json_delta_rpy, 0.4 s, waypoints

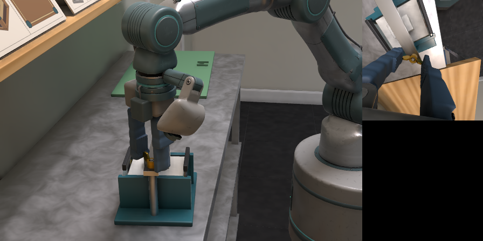R 280 602 133, -1 -1 -100, -95 31 0, 44. Base. Camera -118 1296 574, 41 -81 -41, -90 -44 -2

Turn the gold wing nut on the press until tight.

{"arm": {"position": {"x": 5.6, "y": 6.6, "z": -0.4}, "rotation": {"roll": 0.3, "pitch": -0.6, "yaw": -17.7}, "grip": 0.38}, "base": {"forward": 0.0, "left": 0.1, "turn_left": 0.0}}
